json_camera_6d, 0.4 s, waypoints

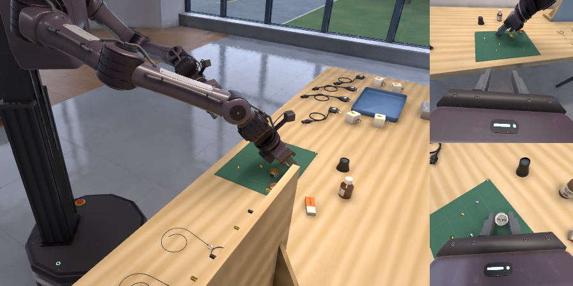R 225 57 1035, 61 48 63, 42 48 -77, 29. L 18 -103 1175, 57 77 -29, -74 34 -58, 45. Camera 602, 1 -85 -52
{"right": {"position": [0.225, 0.057, 1.035], "rotation": [0.672, -0.736, -0.085, 0.423, 0.476, -0.771], "gripper": 0.029}, "left": {"position": [0.018, -0.103, 1.175], "rotation": [0.347, -0.541, -0.766, -0.745, 0.337, -0.576], "gripper": 0.045}}

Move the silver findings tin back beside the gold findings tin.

{"right": {"position": [0.226, 0.057, 1.035], "rotation": [0.673, -0.735, -0.084, 0.423, 0.476, -0.771], "gripper": 0.045}, "left": {"position": [0.018, -0.103, 1.175], "rotation": [0.345, -0.547, -0.763, -0.746, 0.333, -0.576], "gripper": 0.045}}
